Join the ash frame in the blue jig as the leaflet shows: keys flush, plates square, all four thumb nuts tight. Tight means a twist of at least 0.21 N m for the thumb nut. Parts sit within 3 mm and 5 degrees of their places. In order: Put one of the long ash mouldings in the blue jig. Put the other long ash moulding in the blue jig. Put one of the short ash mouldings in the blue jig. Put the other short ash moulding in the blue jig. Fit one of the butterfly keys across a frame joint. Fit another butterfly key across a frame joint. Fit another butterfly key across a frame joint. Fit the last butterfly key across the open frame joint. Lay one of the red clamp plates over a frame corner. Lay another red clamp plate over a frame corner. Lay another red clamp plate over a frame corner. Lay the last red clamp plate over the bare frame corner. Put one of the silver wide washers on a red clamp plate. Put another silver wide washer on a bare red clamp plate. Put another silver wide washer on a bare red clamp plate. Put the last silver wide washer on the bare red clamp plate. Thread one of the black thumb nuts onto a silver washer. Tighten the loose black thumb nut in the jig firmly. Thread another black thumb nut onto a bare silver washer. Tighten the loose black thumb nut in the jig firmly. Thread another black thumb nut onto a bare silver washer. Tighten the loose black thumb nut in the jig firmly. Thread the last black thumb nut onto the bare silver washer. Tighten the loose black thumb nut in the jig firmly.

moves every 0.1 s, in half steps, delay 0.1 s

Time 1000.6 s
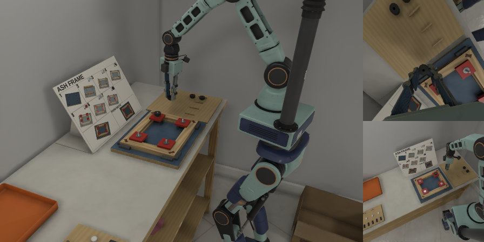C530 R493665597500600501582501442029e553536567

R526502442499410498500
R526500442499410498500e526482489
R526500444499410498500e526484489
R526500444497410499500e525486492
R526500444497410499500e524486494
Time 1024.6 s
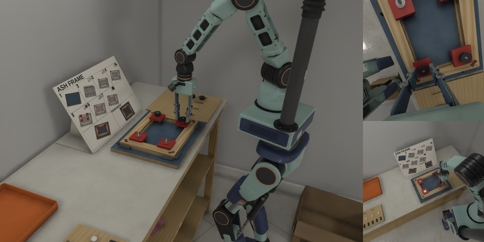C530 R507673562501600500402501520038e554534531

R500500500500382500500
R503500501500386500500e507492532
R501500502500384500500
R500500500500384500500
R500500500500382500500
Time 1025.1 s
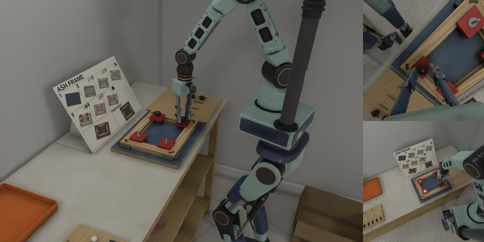C530 R507673562500600500440500420038e556532541

R501500502500386500500
R500500500500384500500
R500500500500382500500
R500500500500384500500
R501500502500384500500e503500523
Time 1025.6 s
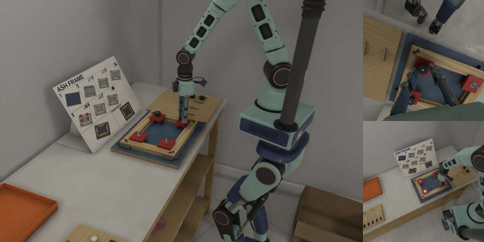C530 R507673562500600500545500411038e557531550

R501500502500382500500
R500500500502384499500
R500500500502386499500
R500500500499386498500
R501500502499382498500
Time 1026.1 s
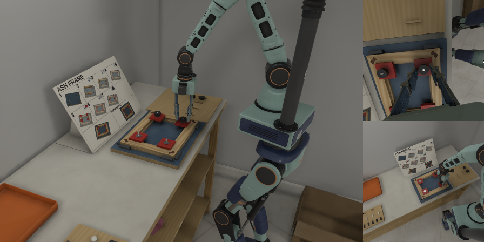C530 R507673562500600500600500502038e558531558

R501500502500384500500
R500500500500382500500
R500500500500384500500
R500502500500384500500
R502502499499392498500
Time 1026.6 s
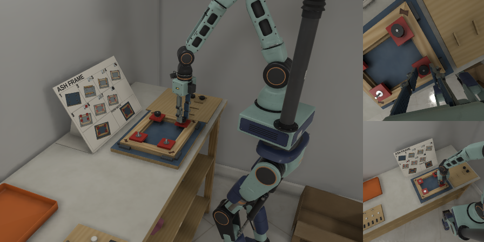C530 R507673562500600500542500591038e559532567

R500500500499432498500
R498500501500478500500
hold
hold
R502500499498548501487
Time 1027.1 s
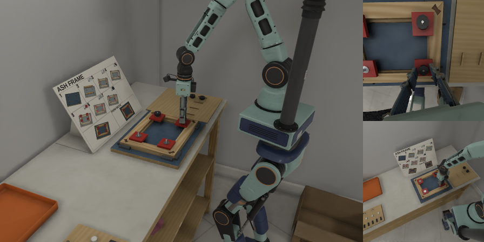C530 R507673562500600500512500599038e560533569

R502500499498594501500
R500498500500610500500
R498498501500608500500
R498498501501608502500
R497498499503610501500
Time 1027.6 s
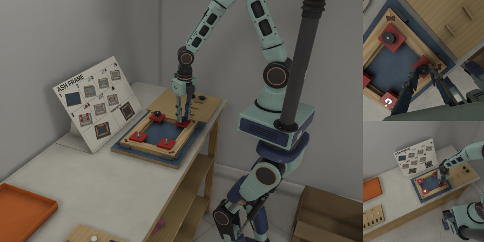C530 R507673562500600499590500545031e559531563

R497498499500608500500
R497498499500610500500e495498467
R497498499500610500500
R497498499500610500500
R497498499500608500500
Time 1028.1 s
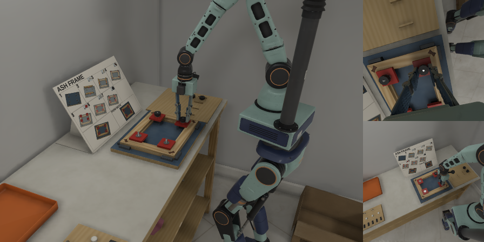C530 R508673562500600500583500444031e558531555

R497498499500608500500
R497498499500610500500e495500467
R497498499500604500500
R497498499500576500500
R497498499501550502500
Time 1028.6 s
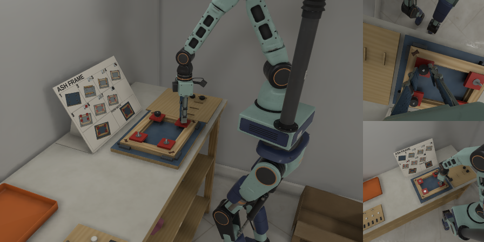C530 R508673562501600500504500400031e556531547

R497498497501538502500
R497498497500536500500
R497498497500534500500
R497498497499540503500
R497498497499566503500
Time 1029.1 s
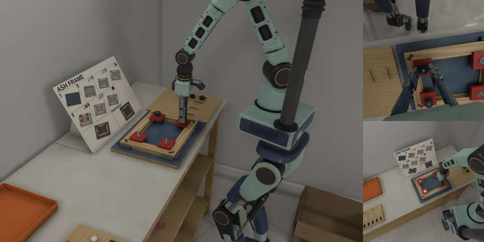C530 R508673562500600500467500406031e556532545

R497498497500594500500
R497498497500604500500e494504464
R497498497500608500500
R497498497500608500500
R497498497500610500500
